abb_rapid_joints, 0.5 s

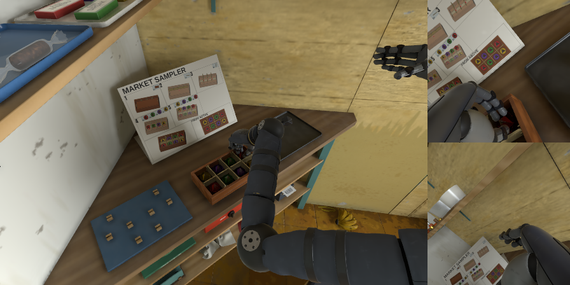R joints 78 24 -51 144 25 -104 146, 440 4 418, 52 84 -19, 85 -53 0, 96, tips 15 -12 123, 21 106 124, 4 106 125, -13 107 122, -28 104 102. L joints 49 43 -49 97 30 -80 51, 625 278 51, 2 6 -100, -98 -21 -4, 13, tips 15 -33 124, 24 -61 125, 6 -61 125, -9 -40 66, -22 -39 59. Torso joints 659. Camera 125 591 693, 65 -26 -71, -41 -91 -3
T_ROB_R: MoveAbsJ [77.9,24.2,-51.1,143.8,24.9,-103.5,146.2], vmax, fine, tool0;
T_ROB_R: g_MoveTo 96.0;
T_ROB_R: Set_thumb [15.0,-12.0,123.1];
T_ROB_R: Set_index [21.1,105.6,124.2];
T_ROB_R: Set_middle [4.0,106.3,125.3];
T_ROB_R: Set_ring [-12.5,106.7,121.6];
T_ROB_R: Set_little [-28.1,104.4,102.2];
T_ROB_L: MoveAbsJ [49.4,43.2,-49.1,96.6,30.2,-79.7,50.7], vmax, fine, tool0;
T_ROB_L: g_MoveTo 13.3;
T_ROB_L: Set_thumb [15.1,-32.7,123.9];
T_ROB_L: Set_index [23.8,-61.2,125.0];
T_ROB_L: Set_middle [5.8,-60.8,125.1];
T_ROB_L: Set_ring [-9.5,-40.2,65.6];
T_ROB_L: Set_little [-21.6,-39.4,59.2];
Set_torso [658.8];

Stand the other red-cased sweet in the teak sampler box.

T_ROB_L: MoveAbsJ [49.4,43.2,-49.1,96.7,30.2,-79.7,50.7], vmax, fine, tool0;
T_ROB_L: g_MoveTo 2.9;
T_ROB_L: Set_thumb [15.2,-37.3,123.9];
T_ROB_L: Set_index [23.9,-55.3,125.1];
T_ROB_L: Set_middle [5.8,-53.3,125.2];
T_ROB_L: Set_ring [-9.5,-40.2,65.2];
T_ROB_L: Set_little [-21.3,-39.3,58.7];
